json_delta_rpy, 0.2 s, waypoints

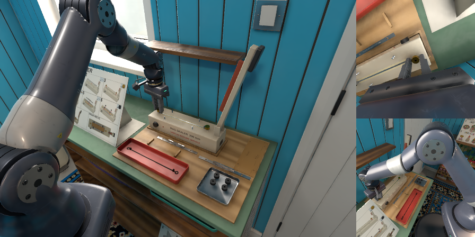R 598 -187 103, 0 0 -100, 67 74 0, 24. Base. Camera -168 -311 600, 81 4 -59, 1 -100 -6

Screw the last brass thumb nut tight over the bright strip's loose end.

{"arm": {"position": {"x": -0.7, "y": -0.1, "z": 0.1}, "rotation": {"roll": 0.0, "pitch": 0.0, "yaw": -0.1}}}
